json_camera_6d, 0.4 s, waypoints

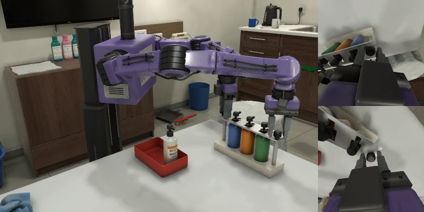R 391 88 953, 3 93 36, 98 5 -20, 35. L 259 24 1131, 3 93 35, -13 -35 93, 34. Base. Camera 594, -3 -93 -36
{"right": {"position": [0.391, 0.088, 0.953], "rotation": [0.203, -0.357, 0.912, 0.979, 0.046, -0.200], "gripper": 0.035}, "left": {"position": [0.259, 0.024, 1.131], "rotation": [-0.991, 0.074, -0.110, -0.129, -0.348, 0.929], "gripper": 0.034}, "base": [0.000, 0.000, 0.000]}

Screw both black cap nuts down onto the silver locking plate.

{"right": {"position": [0.391, 0.087, 0.953], "rotation": [-0.738, -0.220, 0.638, 0.674, -0.283, 0.682], "gripper": 0.035}, "left": {"position": [0.259, 0.024, 1.130], "rotation": [-0.392, 0.336, -0.856, -0.919, -0.114, 0.376], "gripper": 0.034}, "base": [0.000, 0.000, 0.000]}
